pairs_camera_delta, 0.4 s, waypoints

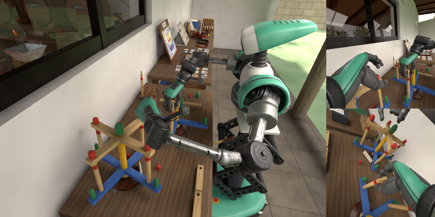R 48 3 956, -2 84 54, -80 32 -52, 15, tips 14 31 124, 24 62 125, 6 62 125, -10 43 56, -22 42 51. L -29 5 741, 16 13 98, 54 82 -19, 46, tips 15 -17 124, 24 -77 126, 6 -78 125, -10 -40 66, -22 -39 59. Base. Camera 774, 2 -83 -56

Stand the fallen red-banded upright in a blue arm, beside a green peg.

R: position x=+4 y=-29 z=-19 rotation rx=+0.2 ry=-0.3 rz=+0.5 grip=+10 thumb thumb_x=+1 thumb_y=-6 thumb_z=+0 index index_x=+0 index_y=+6 index_z=+0 middle middle_x=+0 middle_y=+6 middle_z=+0 ring ring_x=+0 ring_y=-2 ring_z=+5 little little_x=+1 little_y=-3 little_z=+7 | L: position x=+0 y=+0 z=+0 grip=-1 ring ring_x=+0 ring_y=+0 ring_z=+0 little little_x=+0 little_y=+0 little_z=+0 | base forward=+0 left=+0 turn_left=+0.0
